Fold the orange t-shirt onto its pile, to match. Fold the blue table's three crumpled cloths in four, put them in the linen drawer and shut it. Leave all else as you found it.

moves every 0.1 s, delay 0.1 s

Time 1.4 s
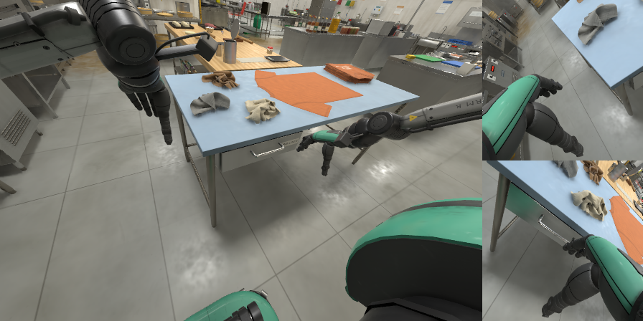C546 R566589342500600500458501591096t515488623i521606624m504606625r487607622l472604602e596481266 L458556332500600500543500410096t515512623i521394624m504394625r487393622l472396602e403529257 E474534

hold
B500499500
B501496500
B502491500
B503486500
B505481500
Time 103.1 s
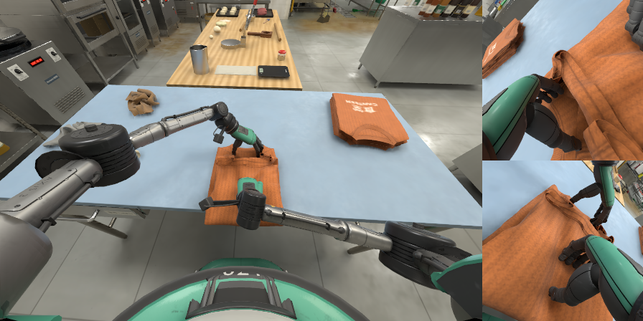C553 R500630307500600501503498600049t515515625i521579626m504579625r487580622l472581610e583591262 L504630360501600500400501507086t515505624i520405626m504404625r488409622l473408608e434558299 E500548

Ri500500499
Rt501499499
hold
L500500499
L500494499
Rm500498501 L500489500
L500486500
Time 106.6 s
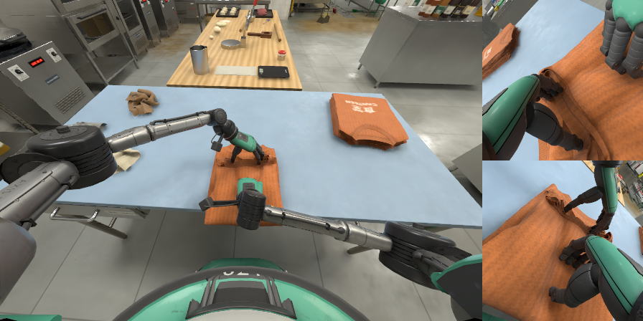C553 R500630307500600502503498600050t515514624i521579625m504580625r487580622l472581610e582591262 L503629351500600500400500507091t518506625i521401625m505401625r487400622l472401605e425558298 E500548

L500506515t495497500m498499500
L500504516
Ri501499501 L500504516
L501503515t499501500i499502501
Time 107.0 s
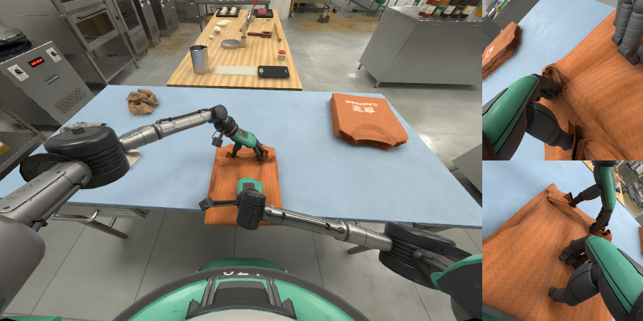C553 R500630307500600502503498600050t515515625i521579625m504579625r487580622l472581610e583591262 L503629356501600499400501508089t514503625i522400625m504400625r488400622l472401605e431559298 E500548

Rt501500499 L500502514
L500502513501499501500t499501500
L500502512t499501499m500501500
Ri500500499 L501502510t500501499i498502500
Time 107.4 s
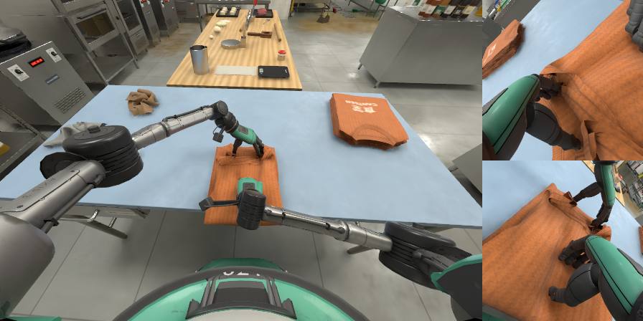C553 R500630307500600502503498600050t515515624i522579626m504579625r487580622l472581610e582591262 L503630361501600499400501508090t514504625i522400626m503400625r488400622l472401605e437559299 E500548

Rm501498500 L500502508
Ri499500499 L500501505t501501500m501500500
Ri499500500 L499500504
Rt500500501 L499498502
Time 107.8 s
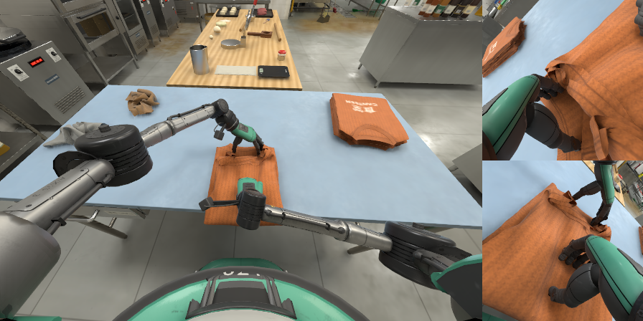C553 R500630307500600502503498600050t515515624i521579625m504579625r487580622l472581610e582591262 L504630363501600500400501507090t514505624i521401626m504401625r488400622l472401605e440559299 E500548

L499495501
Rm500499501 L498492500i499500500
L498488499i500499500e490492503
L497485499i501499500
